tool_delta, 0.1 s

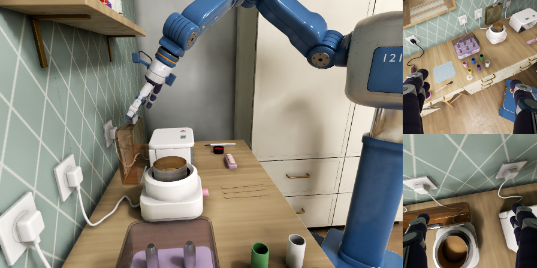R -179 139 655, -55 83 5, 6 -2 100, 126, tips 0 -76 146, 12 74 147, -12 74 147. L 426 -94 209, -68 72 12, 34 17 92, 126, tips 0 75 145, 12 -74 147, -12 -74 147. Camera 419, -1 32 95, 100 2 0

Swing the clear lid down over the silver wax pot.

R455509475501504494500t500500500i500499500m500500500 L500501499
